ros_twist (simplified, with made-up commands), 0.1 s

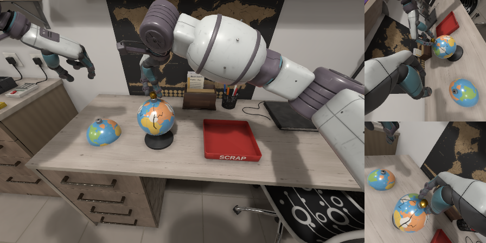R 782 1 254, -1 -1 -100, 98 20 -1, 2, tips 2 40 153, 42 71 155, 9 55 88. L 820 247 320, 42 8 -90, -19 98 0, 26, tips 21 -26 153, 22 -90 154, 9 -54 93. Base. Camera 253 -16 526, 76 -14 -63, -18 -98 0

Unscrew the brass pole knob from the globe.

right_twist: {linear: {x: 0.000, y: 0.000, z: 0.000}, angular: {x: 0.00, y: 0.00, z: 0.00}}
right_gripper: {position: 0.014}
right_thumb: {thumb_x: 0.069, thumb_y: -0.030, thumb_z: 0.000}
right_index: {index_x: -0.069, index_y: 0.032, index_z: 0.000}
right_middle: {middle_x: 0.000, middle_y: 0.000, middle_z: 0.000}
left_twist: {linear: {x: 0.000, y: 0.000, z: 0.000}, angular: {x: 0.00, y: 0.00, z: 0.00}}
left_gripper: {position: 0.026}
left_thumb: {thumb_x: 0.000, thumb_y: 0.000, thumb_z: 0.000}
left_index: {index_x: 0.000, index_y: 0.000, index_z: 0.000}
left_middle: {middle_x: 0.000, middle_y: 0.000, middle_z: 0.000}
cmd_vel: {linear: {x: 0.000, y: 0.000}, angular: {z: 0.00}}
